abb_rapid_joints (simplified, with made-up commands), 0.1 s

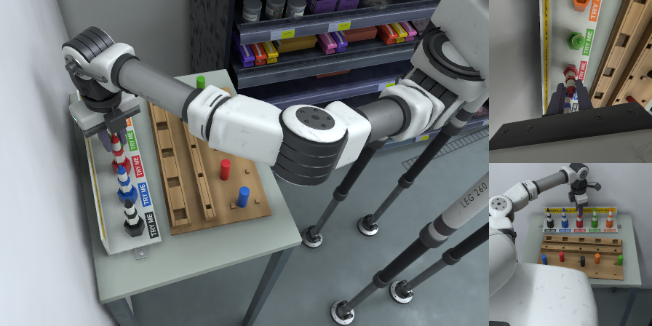R joints -25 105 98 76 74 86 18, 832 -130 114, 0 1 -100, -92 -39 0, 22. Torso joints 635. Base. Camera 787 392 776, -25 -52 -82, -95 28 11
MoveAbsJ [-25.2,105.0,98.4,75.8,73.5,86.3,17.9], v10, fine, tool0;
g_MoveTo 21.5;
Set_torso [635.3];
Set_base [0.0,0.0,0.0];

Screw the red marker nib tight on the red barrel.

MoveAbsJ [-24.9,106.1,99.9,75.6,71.9,85.3,-3.1], v60, fine, tool0;
g_MoveTo 8.5;
